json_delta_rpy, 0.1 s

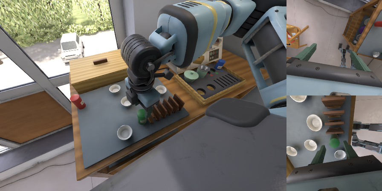R 375 -137 114, 0 -1 -100, -99 -12 0, 58. L 445 381 293, 0 0 -100, 0 -100 0, 110. Base. Head -30 51. Camera 195 -38 441, 55 -32 -78, -50 -87 0

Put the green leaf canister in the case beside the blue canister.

{}
